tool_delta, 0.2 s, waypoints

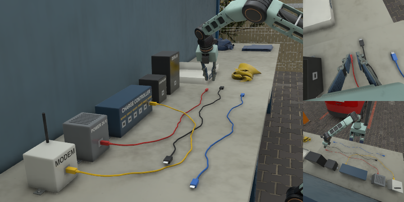R 286 402 1627, 19 87 46, 93 -1 -37, 24. Base. Camera 1345, -1 31 95, 100 4 0

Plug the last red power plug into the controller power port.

R487491515 B500499500
